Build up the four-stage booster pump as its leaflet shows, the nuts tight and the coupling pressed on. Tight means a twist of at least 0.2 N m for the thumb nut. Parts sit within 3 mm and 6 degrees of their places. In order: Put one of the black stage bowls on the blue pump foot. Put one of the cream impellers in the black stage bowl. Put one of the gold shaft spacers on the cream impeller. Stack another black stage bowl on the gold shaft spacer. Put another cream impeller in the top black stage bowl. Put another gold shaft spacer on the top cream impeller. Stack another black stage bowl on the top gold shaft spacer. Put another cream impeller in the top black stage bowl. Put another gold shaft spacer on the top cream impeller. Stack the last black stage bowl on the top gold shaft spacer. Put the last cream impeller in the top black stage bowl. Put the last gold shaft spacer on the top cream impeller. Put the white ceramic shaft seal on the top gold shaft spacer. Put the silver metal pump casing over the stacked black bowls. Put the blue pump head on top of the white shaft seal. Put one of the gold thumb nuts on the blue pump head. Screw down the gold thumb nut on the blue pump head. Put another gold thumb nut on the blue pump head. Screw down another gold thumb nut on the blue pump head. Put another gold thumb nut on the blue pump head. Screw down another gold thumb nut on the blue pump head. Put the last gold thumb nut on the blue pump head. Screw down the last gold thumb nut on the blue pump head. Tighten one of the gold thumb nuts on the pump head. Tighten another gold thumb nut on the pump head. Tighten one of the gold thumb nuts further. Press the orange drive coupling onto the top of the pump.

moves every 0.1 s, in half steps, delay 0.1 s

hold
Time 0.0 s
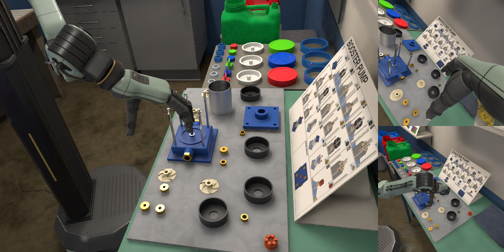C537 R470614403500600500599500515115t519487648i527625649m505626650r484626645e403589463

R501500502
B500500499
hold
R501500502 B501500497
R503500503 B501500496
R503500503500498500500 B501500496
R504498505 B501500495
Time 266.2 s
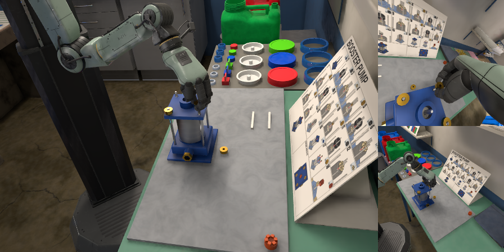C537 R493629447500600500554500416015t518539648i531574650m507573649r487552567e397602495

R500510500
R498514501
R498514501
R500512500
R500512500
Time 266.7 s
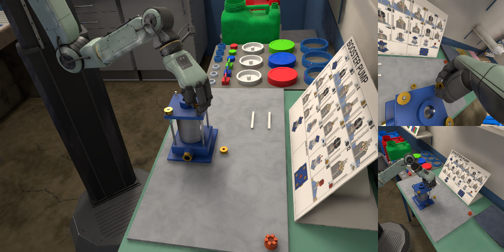C537 R493632447500600500554500416015t518539648i531574650m507573649r487552567e396603496

R500512500
R500512500498504499500
R500506500498530501500
R501500502500550500500
R501500502500536500500
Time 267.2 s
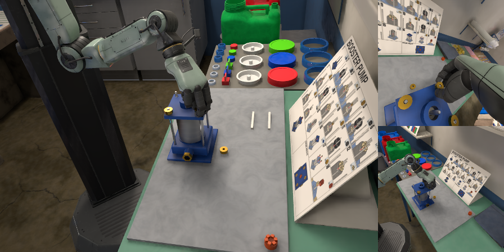C537 R493635447500600500541500409015t518539648i531574650m507573650r487552567e397602496

R500500500t504522492m501489495
hold
hold
R499500498t503517495i498491497m500492497
R499502496t501506498i499497499m499497499
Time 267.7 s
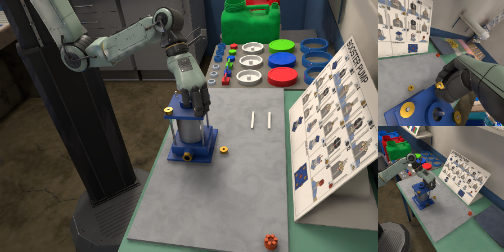C537 R493635447500600500531500405015t518539648i531574650m508573650r487552567e400602496

R497502490t499500500i500501500m499500500
R496502487m500501500
R493504483500502500500t500501500i500501500m500502500
R492504481t499502499i500501500m500502500
R494502481t500501499i500503500m500504500
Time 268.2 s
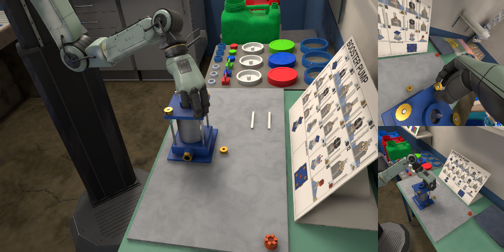C537 R493635445500600500531500405022t518534649i531575650m508574650r487552567e400602495

R499502484t502497499i500507500m500507500r500499503
R501502489t503494499i500510500m500509500r500497507
Rt504491499i500511500m500511500r500497508
Rt505488499i500511500m500511500r500499507
Rt504486499i500511500m500511500r500500505
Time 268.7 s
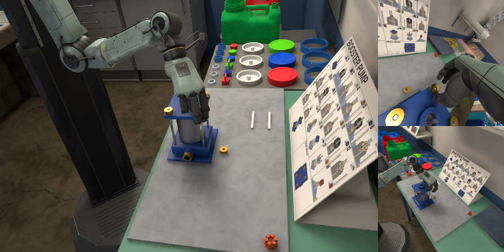C537 R492635442500600500531500405044t519524648i531587650m508587650r487548575e399602495

Rt501492500i500507500
Rt499499501r500500502
Rt498502501
hold
Rt499501500
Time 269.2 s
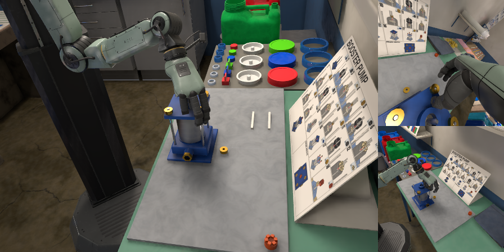C537 R492635442500600500531500405061t520516648i531596650m508596650r487549579e399602495

hold
R502500501
R523500499
R542498495
R545498484
R537500472
R515500460t500505500
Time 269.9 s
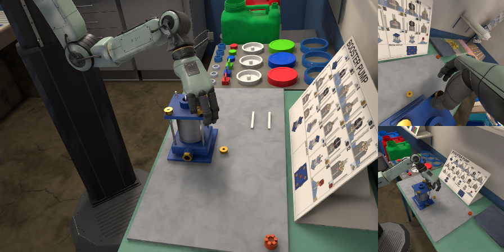C537 R499635441500600500531500405064t520513648i531596650m508596650r487549579e406600493

R493498456
R471498467t498504500
R459498481t495503500
R455502503t493500500
R460502527t494496500
